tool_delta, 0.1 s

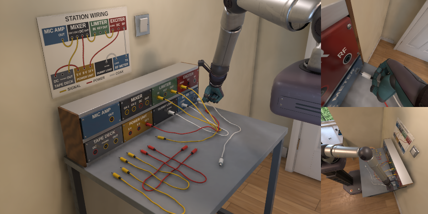R 195 563 1292, -49 87 2, 57 31 76, 0, tips 17 39 106, 19 51 108, 7 45 63, -10 43 55, -22 42 51. Base. Camera 594, -1 41 91, 100 3 0

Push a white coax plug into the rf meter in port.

R501500500500500500500t502510495i502490494m500500500r500500500l501500500 B500500500
